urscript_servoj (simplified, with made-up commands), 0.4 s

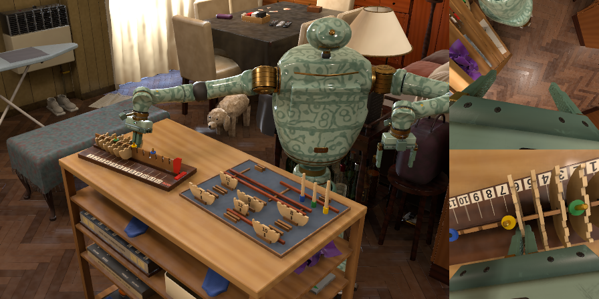R joints 133 126 -104 78 -139 100 -44, 173 -773 67, 25 -17 -95, -55 -83 0, 5. L joints 98 60 -93 132 121 -106 105, 371 235 95, 0 0 -100, 0 100 0, 110. Torso joints 304. Base. Camera 1999 -391 1016, -88 -1 -47, 0 100 -1
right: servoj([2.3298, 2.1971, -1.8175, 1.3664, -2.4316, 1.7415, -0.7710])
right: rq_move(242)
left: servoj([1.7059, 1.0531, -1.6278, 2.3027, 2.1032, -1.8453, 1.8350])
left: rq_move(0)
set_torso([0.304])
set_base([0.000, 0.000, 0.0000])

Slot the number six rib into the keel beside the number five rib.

right: servoj([2.3194, 2.1850, -1.8210, 1.3545, -2.4295, 1.7525, -0.7738])
right: rq_move(208)
left: servoj([1.7066, 1.0551, -1.6273, 2.3043, 2.1039, -1.8456, 1.8346])
set_base([0.000, 0.000, 0.0001])
